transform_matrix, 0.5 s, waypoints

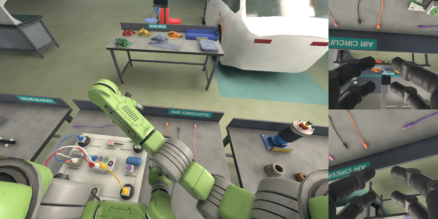R 504 172 390, 43 -18 -88, 39 92 0, 19, tips 19 -17 147, 18 18 147, -18 18 146, -18 -18 147. L 281 22 312, 83 1 -56, -1 100 0, 19, tips 18 18 147, 18 -18 147, -18 -18 146, -18 18 146. Base. Camera 107 6 892, 63 2 -78, 3 -100 0
right matrix: -0.812 0.393 0.431 0.504 0.347 0.919 -0.185 0.172 -0.469 0.000 -0.883 0.390; gripper: 0.019; thumb: 0.019 -0.017 0.147; index: 0.018 0.018 0.147; middle: -0.018 0.018 0.146; ring: -0.018 -0.018 0.147
left matrix: -0.564 -0.013 0.826 0.281 -0.004 1.000 0.013 0.022 -0.826 0.004 -0.564 0.312; gripper: 0.019; thumb: 0.018 0.018 0.147; index: 0.018 -0.018 0.147; middle: -0.018 -0.018 0.146; ring: -0.018 0.018 0.146
base: 0.000 0.000 0.000

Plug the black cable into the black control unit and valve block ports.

right matrix: -0.971 -0.117 0.209 0.502 -0.115 0.993 0.026 0.097 -0.210 0.001 -0.978 0.368; ring: -0.018 -0.017 0.147
left matrix: -0.789 -0.052 0.612 0.225 -0.039 0.999 0.034 0.014 -0.613 0.003 -0.790 0.252; ring: -0.018 0.018 0.147
